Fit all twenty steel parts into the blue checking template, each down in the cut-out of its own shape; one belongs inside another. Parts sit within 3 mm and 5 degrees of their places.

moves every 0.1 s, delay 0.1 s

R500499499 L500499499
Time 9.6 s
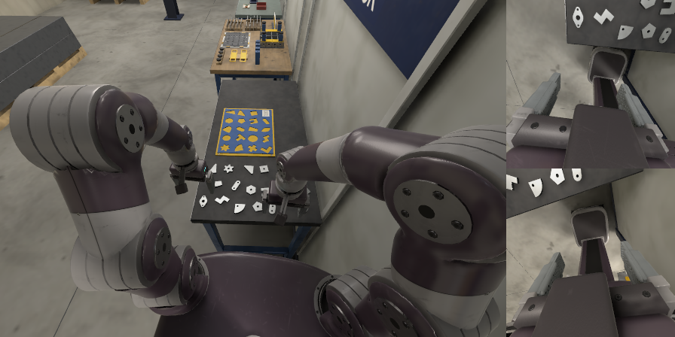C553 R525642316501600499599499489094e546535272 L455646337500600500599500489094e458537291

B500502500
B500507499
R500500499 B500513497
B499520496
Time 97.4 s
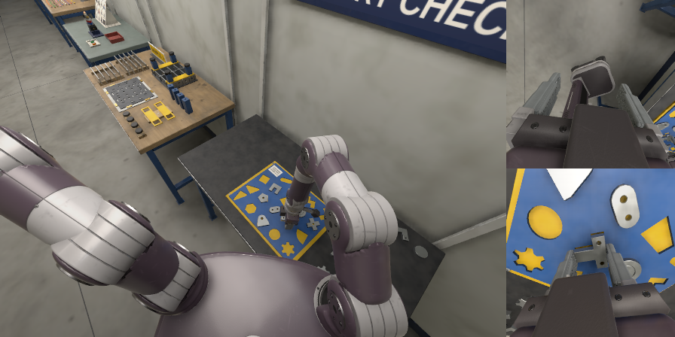C553 R541714336500600499507501600049e542588326 L396674301500600500563500578094e420552289

R501503498
R501502499
R501501499
hold
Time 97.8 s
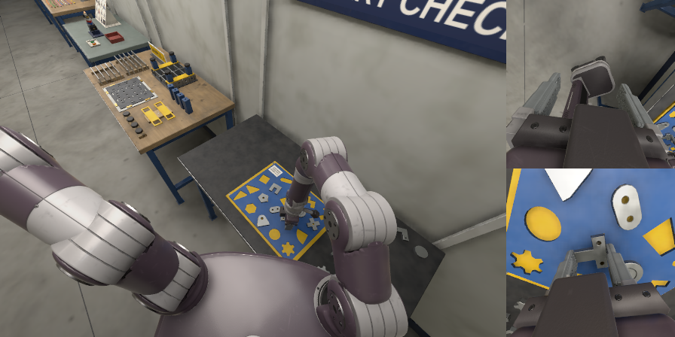C553 R541716337500600500507500600049e543589326 L396674301500600500563500578094e421552289

hold
hold
R501500499500500500510
hold
hold
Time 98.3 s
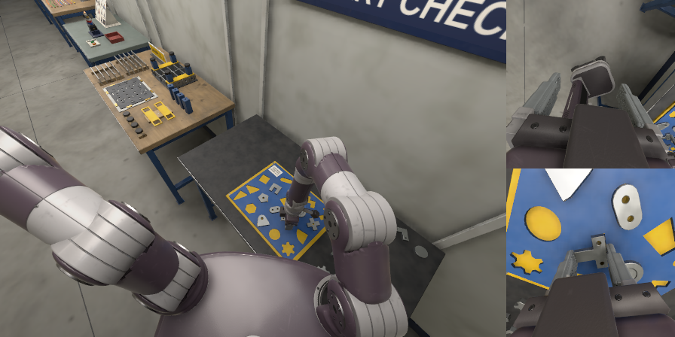C553 R541716336501600499507501600059e543590326 L396674301500600500563500578094e421553289

hold
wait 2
R500495499
R501491499
R503486499e504488495
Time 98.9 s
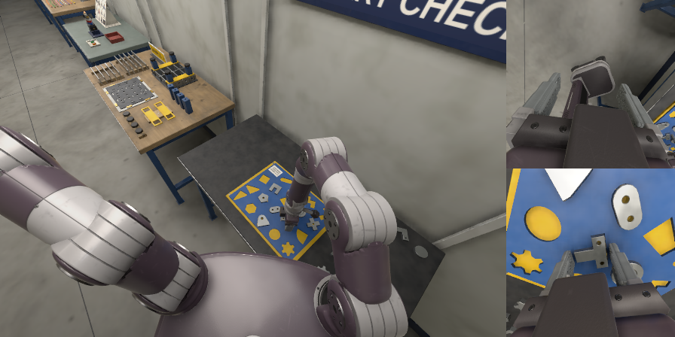C553 R541715336501600499507501600060e543589326 L396674301500600500563500578094e421553289

R508483499500503501500e508485493
R523483497500509501500
R540486497500516500508
R555491495500522500500
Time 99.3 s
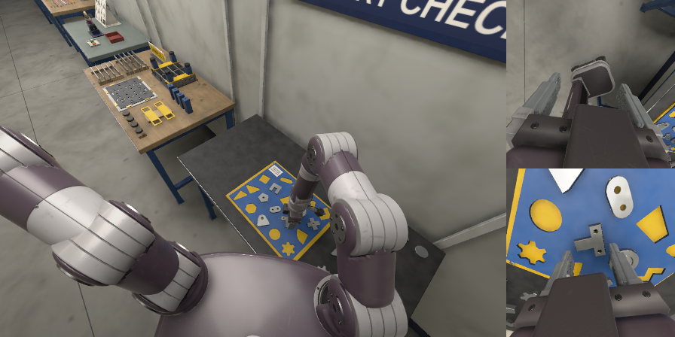C553 R545708336500600500512500599060e547583324 L396673301500600500563500578094e421552289

R564495495500526500500
R567497494500527500500
R568498493500528500500
R568498493500528499500
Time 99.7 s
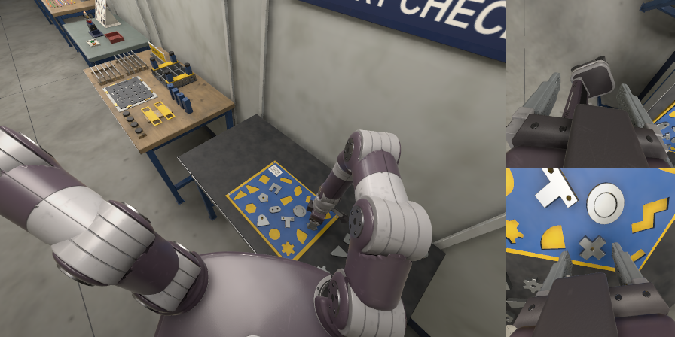C553 R569706335499600500546501589068e567580321 L396673301500600500563500578094e421552289

R568499493500528499500
R568500494500528499500
R568501494500527499500
R568501494500527499500
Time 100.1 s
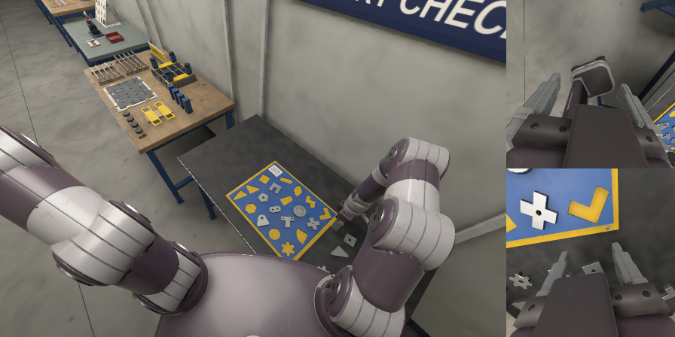C553 R597705333499600500577501563068e588582316 L396673301500600500563500578094e421552289

R568501494500528499500
R568502494500528499500
R568503494500528499500
R568504494499528499500
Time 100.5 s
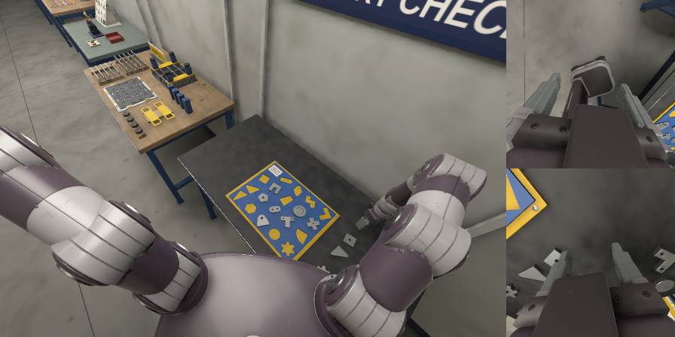C553 R625706332499600500596501528068e604587308 L396673301500600500563500578094e420552289

R566504494499527499500
R562504494500525499500
R556504495500523499500
R539503496500516498500
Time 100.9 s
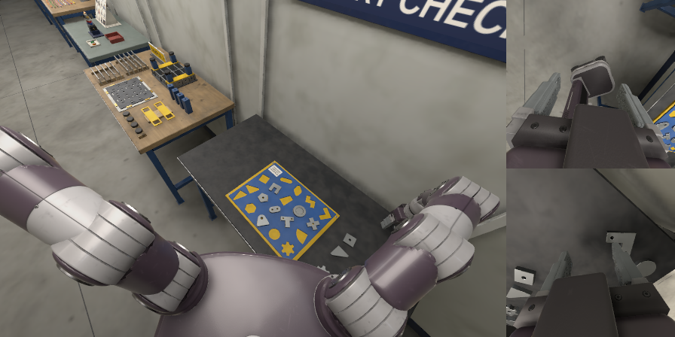C553 R652708330498600500599502490068e615599302 L396673301500600500563500578094e420552289

R521501497500509498500
R508499498
R502499499
hold
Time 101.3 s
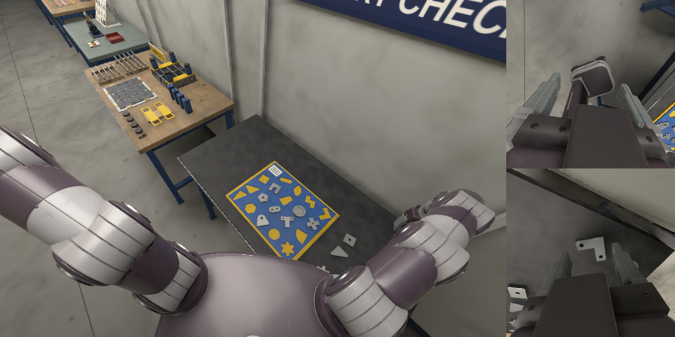C553 R663709329499600500597501474068e619607300 L396673301500600500563500578094e420552289

hold
R500506499
R499512499
R499516499
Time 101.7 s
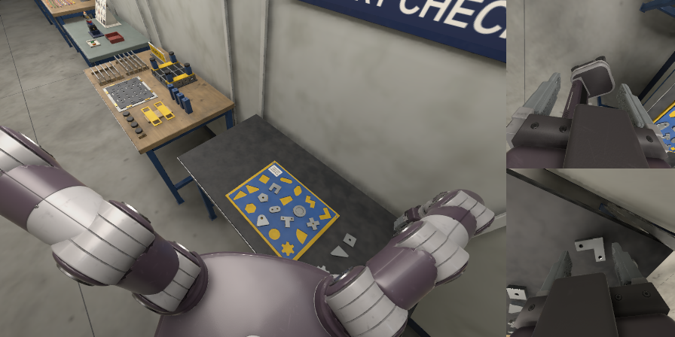C553 R664710329500600500597500474068e619608300 L396673301500600500563500578094e420552289

R499516500
R499513499
R499507499
hold
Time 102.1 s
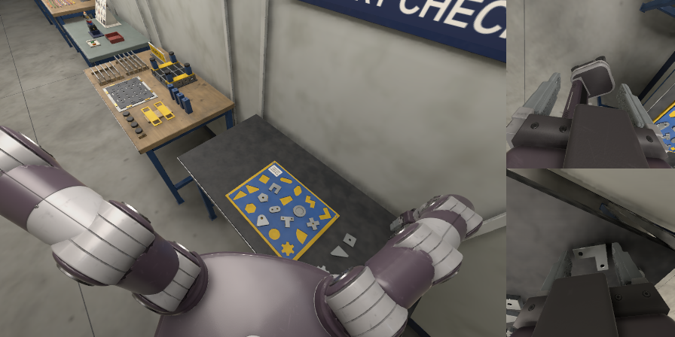C553 R663717329500600500597500474068e619615300 L396673301500600500563500578094e420552289

hold
R499499499500500500474
hold
hold
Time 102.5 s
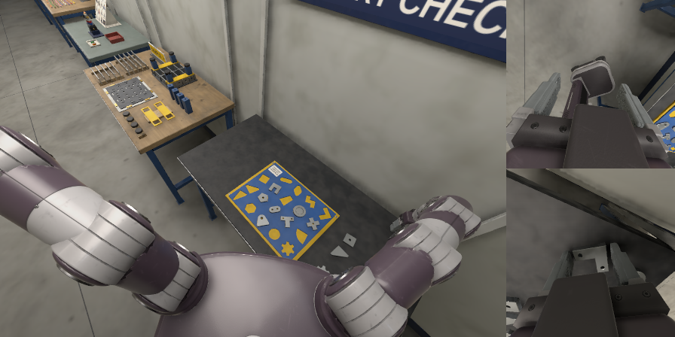C553 R663717329500600500597500474051e619615300 L396673301500600500563500578094e420552289

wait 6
R499499499
hold
hold
R499494499
R499488500
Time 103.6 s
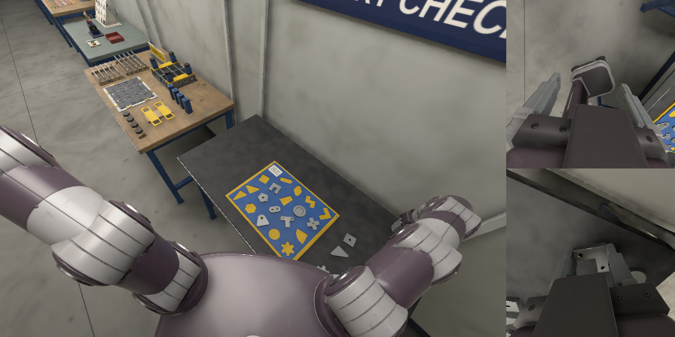C553 R663717329500600500597500474051e619615300 L396673301500600500563500578094e420552289

R497481500500501500500
R493477501500503500500
R480476505500509500500
R464479509500515500500
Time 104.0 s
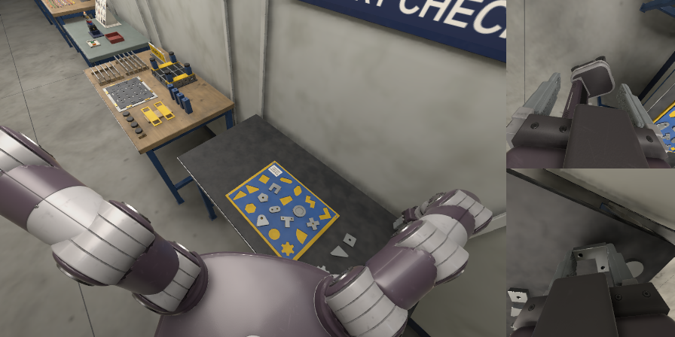C553 R661710330500600500596500470051e618608301 L396673301500600500563500578094e420552289

R450485513500520500500
R442490516500524501500
R438494517501526501500
R438496517501526501500
